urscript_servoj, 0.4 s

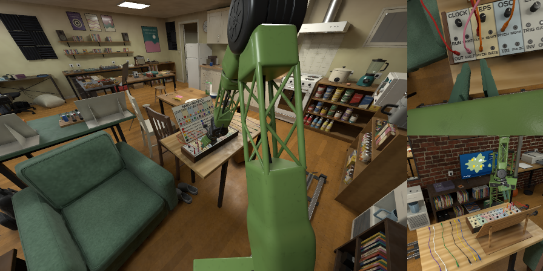R joints -9 27 129 97 15 -130, 730 166 920, 38 32 -87, 70 -71 5, 22. Torso joints 554. Base. Head -2 35. Camera 28 192 1493, 82 -3 -57, -3 -100 0
servoj([-0.1547, 0.4664, 2.2486, 1.6909, 0.2570, -2.2695])
rq_move(202)
set_torso([0.554])
set_base([0.000, 0.000, 0.0000])
set_head([-0.0330, 0.6055])

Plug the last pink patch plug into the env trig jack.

servoj([-0.1563, 0.4741, 2.1865, 1.1325, 0.2170, -1.7873])
set_head([-0.0355, 0.6064])
